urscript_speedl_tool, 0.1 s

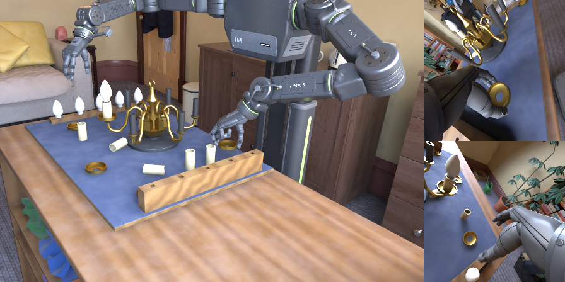R -434 322 1263, 0 100 0, -38 0 -92, 73, tips 12 -3 105, 20 82 106, 5 82 105, -8 34 56, -18 32 50. L 68 458 1037, 0 100 0, 97 0 -23, 51, tips 12 -7 104, 21 -70 105, 5 -71 105, -8 -33 50, -18 -33 46. Base. Camera 521, 2 40 92, 100 -4 0

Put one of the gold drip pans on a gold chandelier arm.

speedl(in_tool([0.000, 0.000, 0.000, 0.00, 0.00, 0.00]), a=5) # right
rq_move(24) # right
set_thumb([0.000, 0.000, 0.000]) # right
set_index([0.000, 0.000, 0.000]) # right
set_middle([0.000, 0.000, 0.000]) # right
set_ring([0.000, 0.000, 0.000]) # right
set_little([0.000, 0.000, 0.000]) # right
speedl(in_tool([0.101, -0.124, -0.182, 0.00, 0.00, 0.00]), a=5) # left
rq_move(140) # left
set_thumb([0.000, 0.000, 0.000]) # left
set_index([0.000, 0.000, 0.000]) # left
set_middle([0.000, 0.000, 0.000]) # left
set_ring([0.000, 0.000, 0.000]) # left
set_little([0.000, 0.000, 0.000]) # left
set_base([0.000, 0.000, 0.00])
